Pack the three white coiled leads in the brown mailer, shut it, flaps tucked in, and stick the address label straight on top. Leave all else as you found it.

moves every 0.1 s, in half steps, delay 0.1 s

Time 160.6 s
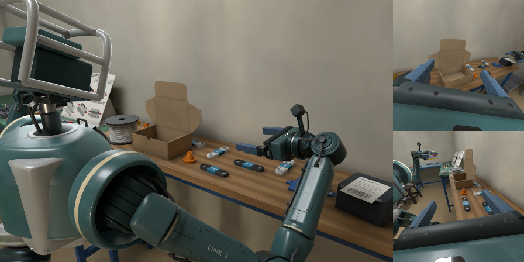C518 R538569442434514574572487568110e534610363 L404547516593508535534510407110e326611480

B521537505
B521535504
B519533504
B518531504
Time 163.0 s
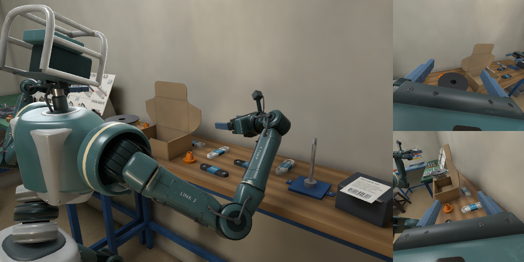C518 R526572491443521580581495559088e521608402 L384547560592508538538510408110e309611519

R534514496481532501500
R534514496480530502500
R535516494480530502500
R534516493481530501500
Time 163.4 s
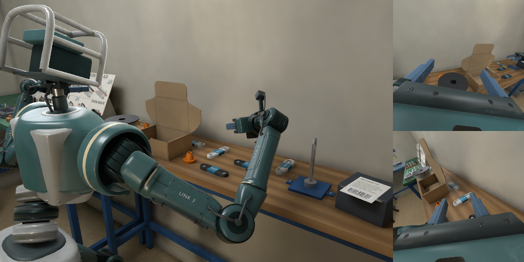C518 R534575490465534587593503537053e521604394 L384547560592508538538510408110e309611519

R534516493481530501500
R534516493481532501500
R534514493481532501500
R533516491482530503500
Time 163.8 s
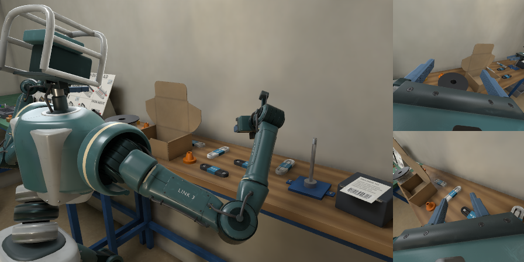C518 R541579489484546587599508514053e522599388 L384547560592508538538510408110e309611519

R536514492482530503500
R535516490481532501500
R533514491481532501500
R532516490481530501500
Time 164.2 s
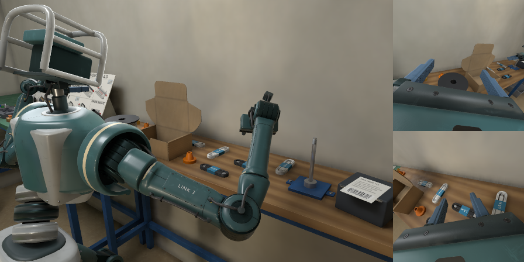C518 R549582487503557582599510490053e523593385 L384547560592508538538510408110e309611519

R535516490481530501500
R535516487481530501500
R536520489480530502500
R540526487480532502500
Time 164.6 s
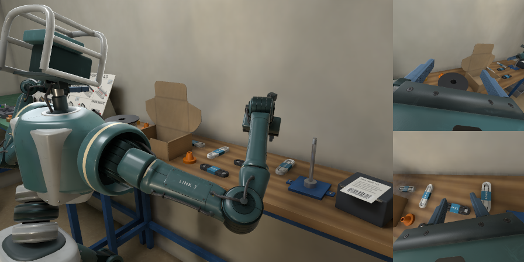C518 R556585485519568571594508467053e524589387 L384547560592508538538510408110e309611519

R548534485481532501500
R553542482482528503500
R554546483484524502500
R547542486488518501500
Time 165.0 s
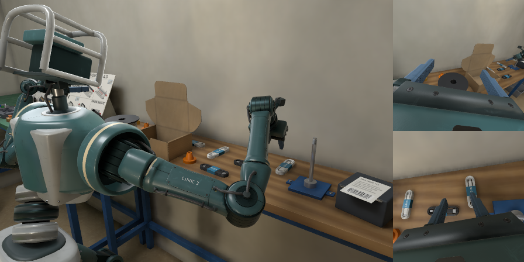C518 R566592482532578555584503446053e526589391 L384547560592508538538510408110e309611519

R527524490494510499500
R509508496
hold
hold
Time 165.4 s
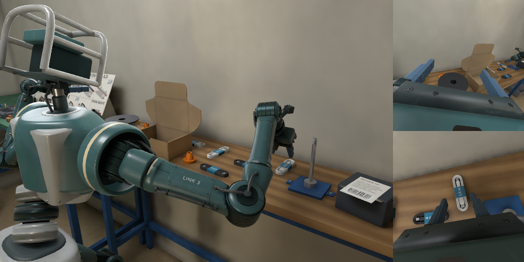C518 R572598479536580547579500439053e526590393 L384547560592508538538510408110e309611519

R510522510
R518546522
R523560528500498500500
R523556525
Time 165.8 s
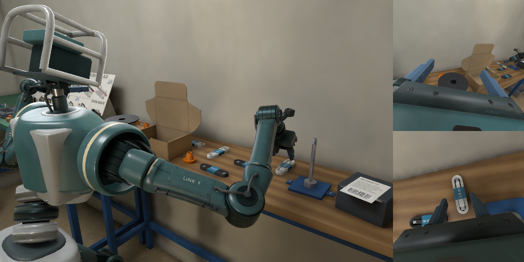C518 R574603482536580547580500439053e526591394 L384547560592508538538510408110e309611519

R518546519
R509534513500500500500
R503518505
R501508502
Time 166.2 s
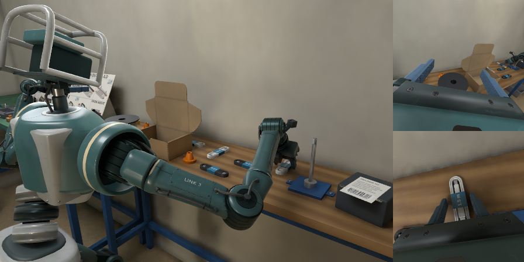C518 R578612486536580548580500440053e526595397 L384547560592508538538510408110e309611519

hold
R500500500500500500460
R500500500500500500460
R500500500500500500460
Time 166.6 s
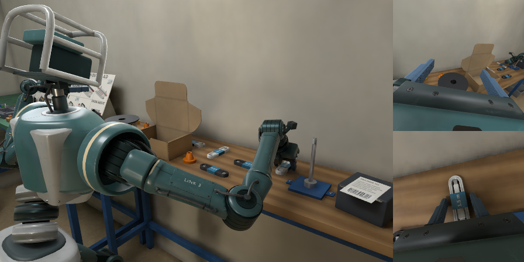C518 R578613486536580548580500440051e526595398 L384547560592508538538510408110e309611519

R498500501500500500460
R498500501500500500466
hold
hold
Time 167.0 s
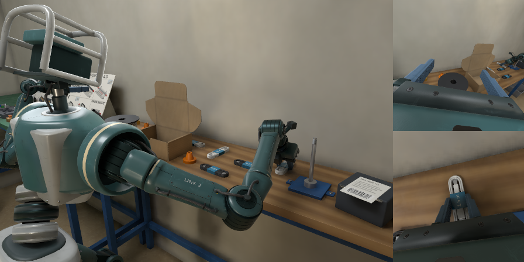C518 R578613486536580548580500440033e526595398 L384547560592508538538510408110e309611519

hold
R500468500
R498434501
R490406503500496500500
R470406507498488501500
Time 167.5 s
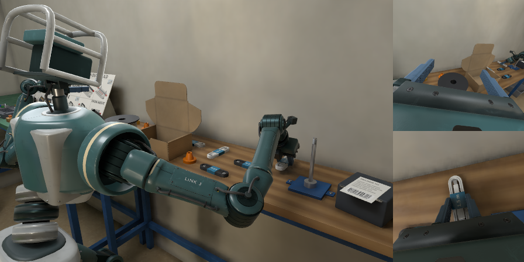C518 R578607486536580548580500440033e527593399 L384547560592508538538510408110e309611519

R436436514498478501500e506488515
R406474520498468501500
R391496523498462501500
R386496523498460501500
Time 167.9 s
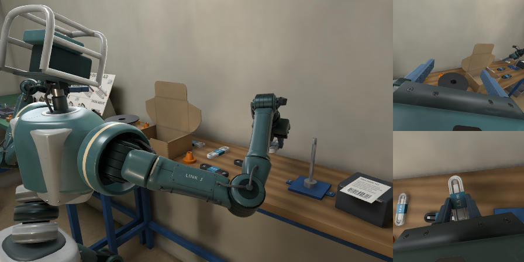C518 R565594489528581552588500452033e528590402 L384547560592508538538510408110e309611519

R384494524498460501500
R383490525501460502500
R382488528501460502500
R384486531500460500500
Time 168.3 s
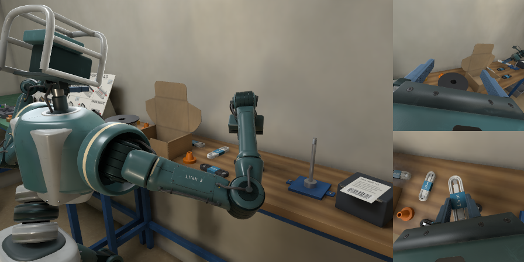C518 R541592494512581557598500479033e528592402 L384547560592508538538510408110e309611519

R387486534500460500500
R388488533501462502500
R391488533501462502500
R394488534503460500500
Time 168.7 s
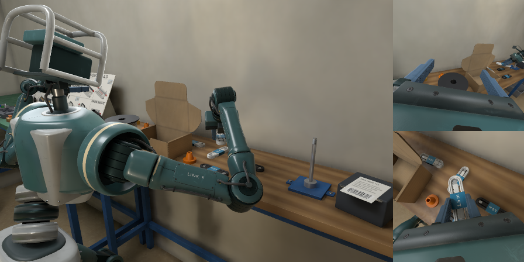C518 R517589501496581558600500508033e528593412 L384547560592508538538510408110e309611519

R398488536501460502500e491508573
R400490539501462502500
R400494547500462500500
R402496553502462499500
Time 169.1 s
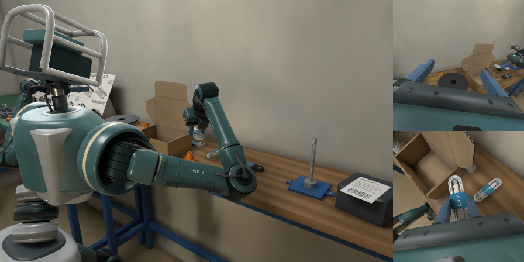C518 R495587508479580555593500536033e527594427 L384547560592508538538510408110e309611519

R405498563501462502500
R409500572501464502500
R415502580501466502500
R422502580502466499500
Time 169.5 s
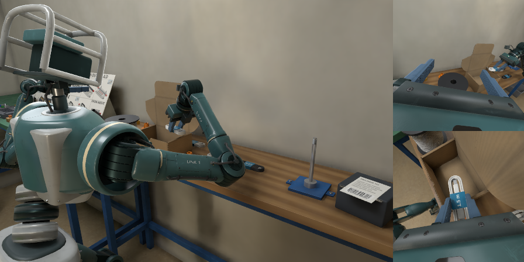C518 R475586521464580547580500560033e521592446 L384547560592508539538510408110e309611519

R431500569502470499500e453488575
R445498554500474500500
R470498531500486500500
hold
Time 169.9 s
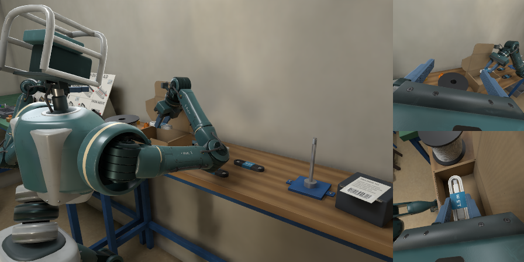C518 R462586534455580539566500575033e511589462 L384547560592508539538510408110e309611519

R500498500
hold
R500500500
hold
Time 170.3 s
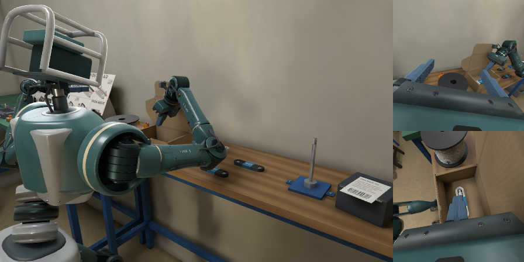C518 R459586537454580537563500578000e510588464 L384547560592508538538510408110e309611519

R502500499500500500540
R513500493500512500540
R527502486498526501540
R536502479500536503540
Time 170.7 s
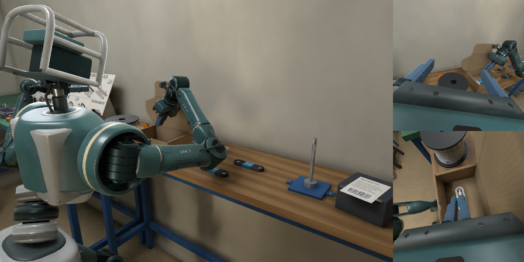C518 R460586537455580539565500576011e511589463 L384547560592508538538510408110e309611519

R536502479500538503539
R536502479498538501500
R535502480498538501500
R535500480500538503500
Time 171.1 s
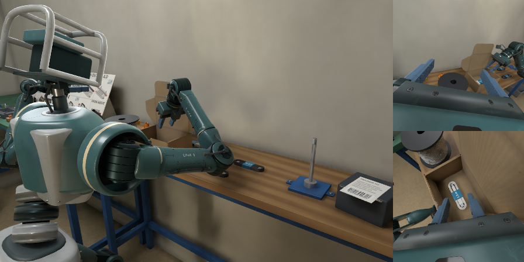C518 R468587532466580549583501555047e516590456 L384547560592508538538510408110e309611519

R538500480500538503500
R538500480498538501500
R538500480500538500500
R540502481501538502500
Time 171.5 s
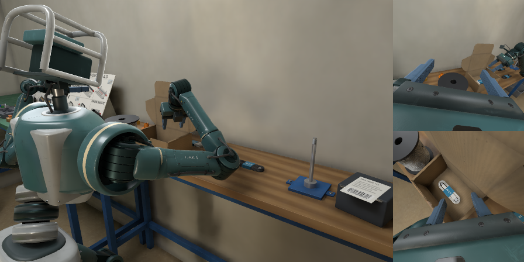C518 R475587528480580556595503530059e520591450 L384547560592508538538510408110e309611519

R543502481500538503500e509508479
R544504483500538503500
R544504483498538501500
R547506483498538501500e517484473
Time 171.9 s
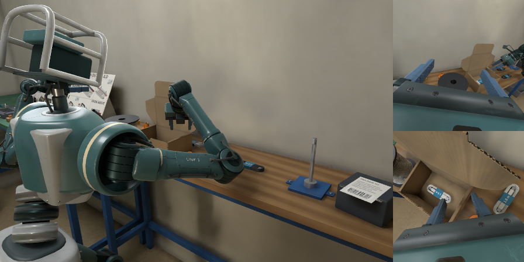C518 R484587524495580560600504502059e522591445 L384547560592508538538510408110e309611519

R547506483500538503500e520476469
R550506484500538503500
R550506484498538501500e512482479
R551510486500538500500e515480472
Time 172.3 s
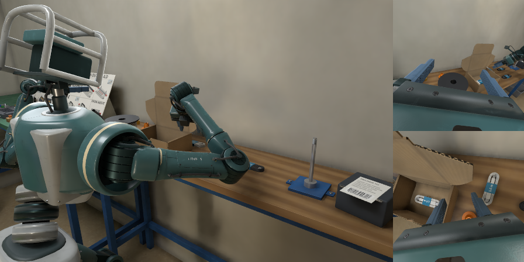C518 R494588520511580559596506474059e525588440 L384547560592508538538510408110e309611519

R554512486500538500500e513484473
R557520484500538503500
R562528483500538503500
R563534485498534501500
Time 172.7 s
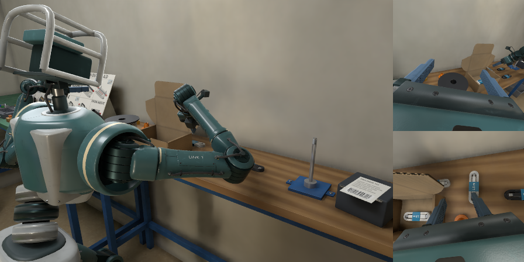C518 R504590518524580554587506452059e527585434 L384547560592508538538510408110e309611519

R558534488498528501500
R537524493498516501500
hold
R503500500
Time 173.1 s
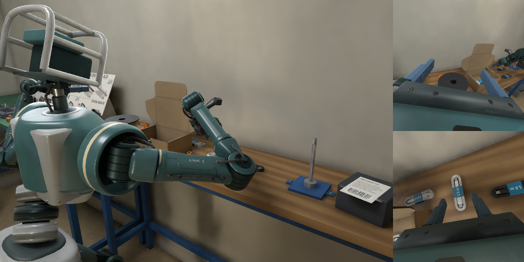C518 R517598515535581547573507432059e528588430 L384547560592508538538510408110e309611519

R500500500
R500502500
R504518509
R512540521500502500500
R517554527
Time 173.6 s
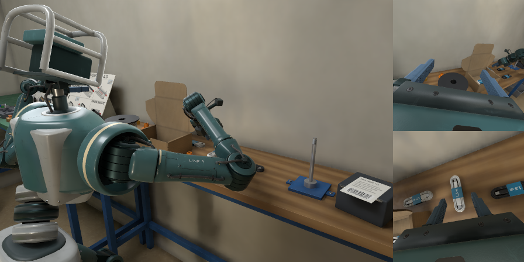C518 R518599515535581546573507432059e528588430 L384547560592508538538510408110e309611519

R520554528
R515548521
R510536515
R505522507
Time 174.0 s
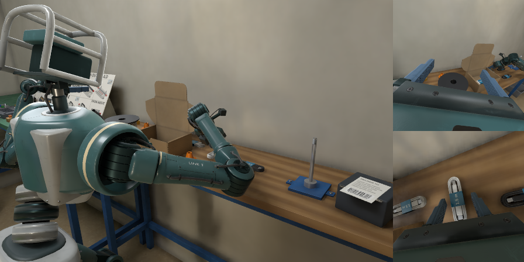C518 R521610521535581546573507432059e526593430 L384547560592508538538510408110e309611519

hold
R500500500500502500500
R500500500500502500460
R500500500500500500460
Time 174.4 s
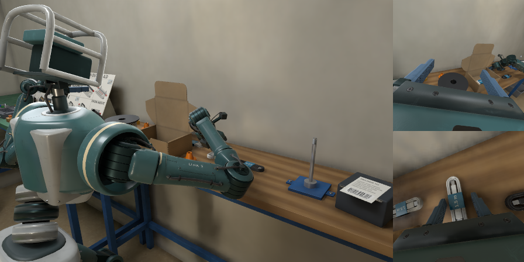C518 R522613521536581546572507431059e526594430 L384547560592508538538510408110e309611519

R500500500500500500460
R500500500500500500460
R500500500500500500461
hold
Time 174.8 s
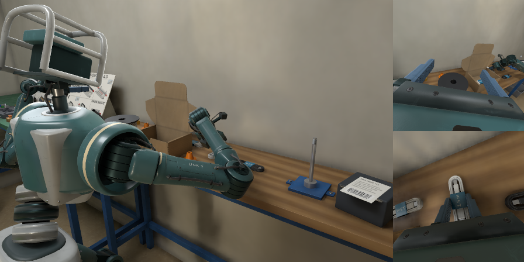C518 R522613521536581546572507431033e526594430 L384547560592508538538510408110e309611519

hold
hold
R500470500
R499440498
R493414497500494500500
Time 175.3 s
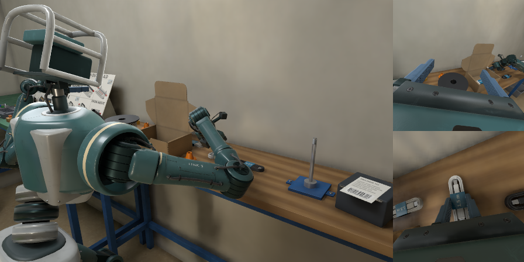C518 R522611521536581546572507431032e526593431 L384547560592508538538510408110e309611519

R485414493500488500500
R473442475502478499500
R463480455500470497500
R460500450500464497500
